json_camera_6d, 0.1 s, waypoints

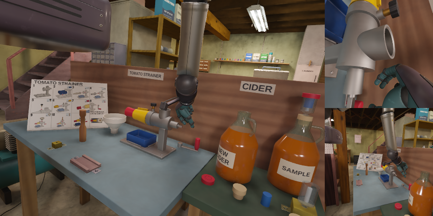R 116 67 769, 43 82 39, -37 -24 90, 41, tips 15 19 124, 24 74 125, 7 75 125, -10 41 66, -21 39 60. Camera 1110, 9 -97 -21
{"arm": {"position": [0.116, 0.067, 0.769], "rotation": [-0.828, 0.524, -0.199, -0.365, -0.235, 0.901], "gripper": 0.041, "thumb": [0.015, 0.019, 0.124], "index": [0.024, 0.074, 0.125], "middle": [0.007, 0.075, 0.125], "ring": [-0.010, 0.041, 0.066], "little": [-0.021, 0.039, 0.060]}}

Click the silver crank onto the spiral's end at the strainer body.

{"arm": {"position": [0.134, 0.100, 0.772], "rotation": [-0.826, 0.525, -0.204, -0.372, -0.236, 0.898], "gripper": 0.040, "thumb": [0.015, 0.019, 0.124], "index": [0.024, 0.075, 0.125], "middle": [0.006, 0.075, 0.125], "ring": [-0.010, 0.041, 0.065], "little": [-0.021, 0.039, 0.059]}}
